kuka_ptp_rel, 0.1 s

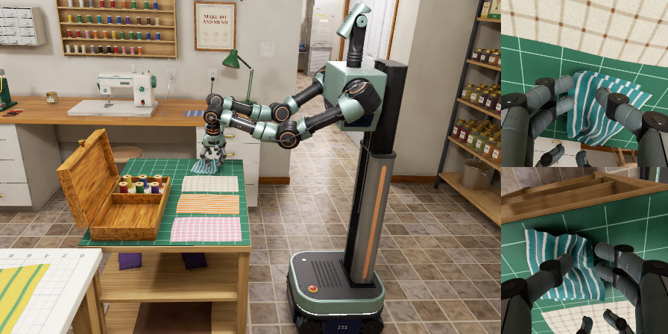R joints 52 -15 55 1 -105 -160, 642 -61 914, 0 18 -98, -99 14 3, 21, tips 0 -20 146, 12 19 147, -12 18 147. L joints 52 -14 55 1 -105 -161, 643 68 913, 0 -18 -98, 99 14 -2, 20, tips 0 19 145, 12 -19 147, -12 -18 147. Torso joints 699. Base. Camera 602 1663 1582, -7 -92 -40, -100 6 3

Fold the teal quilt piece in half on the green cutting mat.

R: PTP_REL {A1 0.31, A2 0.12, A3 -0.73, A4 0.17, A5 0.35, A6 0.01}
R: GRIP(20.6)
L: PTP_REL {A1 0.33, A2 0.06, A3 -0.78, A4 0.10, A5 0.37, A6 0.04}
L: GRIP(20.6)
SET_base({forward 3.5, left -0.4, turn_left -0.05})
